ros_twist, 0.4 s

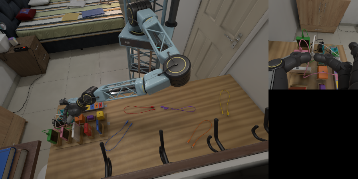R 723 -311 269, 39 -71 -59, -87 -49 1, 4, tips 0 -17 159, 30 100 173, 0 11 161, -30 103 172. Camera 904 253 1016, -54 -21 -81, -31 95 -4

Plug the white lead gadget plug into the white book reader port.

twist: {linear: {x: 0.085, y: 0.086, z: -0.088}, angular: {x: -0.32, y: -0.19, z: 0.01}}
gripper: {position: 0.000}
thumb: {thumb_x: 0.000, thumb_y: 0.006, thumb_z: -0.005}
index: {index_x: 0.000, index_y: -0.005, index_z: 0.003}
middle: {middle_x: 0.000, middle_y: -0.003, middle_z: -0.005}
ring: {ring_x: 0.000, ring_y: -0.009, ring_z: 0.004}
